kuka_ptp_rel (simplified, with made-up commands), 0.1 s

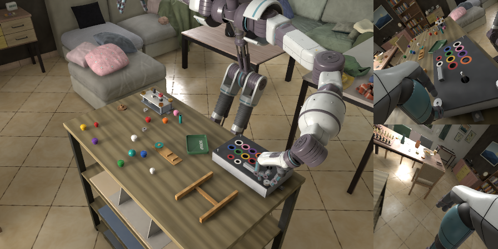R joints 115 98 -60 138 -97 99 -119, 418 -460 1312, -1 0 -100, 90 -44 -1, 119, tips 21 -14 152, 30 130 154, 6 130 155. L joints 97 74 -93 53 133 -83 -102, 612 728 980, 0 0 -100, -27 96 0, 13, tips 22 -36 153, 23 -84 155, 9 -54 92. Torso joints 514. Base. Camera 1389 1165 1862, -52 -61 -60, -76 65 0

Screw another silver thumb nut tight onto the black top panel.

R: PTP_REL {A1 -0.01, A2 0.23, A3 -0.06, A4 -0.02, A5 0.02, A6 -0.19, A7 -0.17}
L: PTP_REL {A1 0.07, A2 0.17, A3 0.00, A4 0.38, A5 -0.09, A6 0.12, A7 0.19}
L: GRIP(24.9)
L: SET_index({index_x 0.5, index_y 2.5, index_z -0.2})
